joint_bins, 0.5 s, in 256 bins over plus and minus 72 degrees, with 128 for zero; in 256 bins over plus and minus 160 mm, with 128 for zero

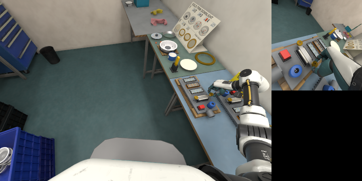R joints 31 40 60 65 -78 -61, 505 -482 86, 0 0 -100, 76 65 0, 10, tips 15 29 124, 15 64 126, 7 45 64, -10 42 56, -22 42 51. Torso joints 437. Base. Camera 65 -1 709, 57 4 -82, 7 -100 0

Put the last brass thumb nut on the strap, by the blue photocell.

124 129 133 128 132 136 0 128 128 128 128 128 128 128 128 128 128 128 128 128 128 128 128 128 128 128
